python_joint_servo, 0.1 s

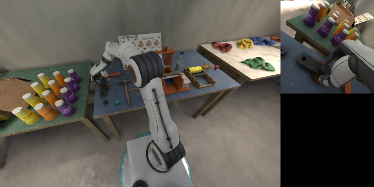R joints -15 30 79 19 78 -112, 633 295 49, 0 3 -100, 2 100 3, 27, tips 21 32 177, 22 100 179, 9 62 105, -14 57 93, -31 56 84. Torso joints 265. Base. Head -15 50. Camera 16 137 587, 62 -17 -77, -26 -97 0
arm.servo_j([-0.253, 0.520, 1.380, 0.338, 1.358, -1.956])
arm.gripper.move(0.027)
arm.move_thumb(0.021, 0.032, 0.177)
arm.move_index(0.022, 0.100, 0.179)
arm.move_middle(0.009, 0.062, 0.105)
arm.move_ring(-0.014, 0.057, 0.093)
arm.move_little(-0.031, 0.056, 0.084)
torso.move(0.265)
base.move(0.000, 0.000, 0.000)
head.move(-0.261, 0.874)

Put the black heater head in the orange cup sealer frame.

arm.gripper.move(0.019)
arm.move_thumb(0.021, 0.038, 0.177)
arm.move_index(0.022, 0.093, 0.179)
arm.move_little(-0.030, 0.056, 0.084)
head.move(-0.259, 0.873)
